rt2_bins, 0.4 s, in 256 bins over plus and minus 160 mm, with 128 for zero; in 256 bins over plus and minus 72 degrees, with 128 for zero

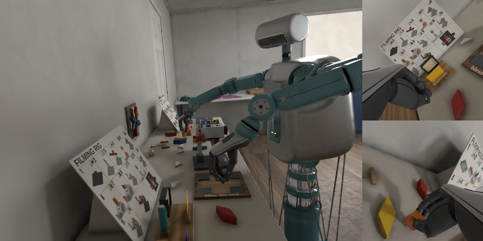R 603 -511 58, 0 0 -100, 72 -69 0, 11, tips 15 34 124, 23 60 125, 6 59 125. L 407 482 154, 0 0 -100, -100 -1 0, 0, tips 14 -44 124, 24 -51 125, 6 -53 125. Base. Camera 454 1118 454, 10 -98 -19, -99 -8 -8

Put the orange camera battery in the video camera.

0 117 160 185 128 128 136 255 128 128 128 128 128 128 128 128 128 128 128 128 128 128 128 255 128 128 128 128 128 128 128 128 128 128 128 128
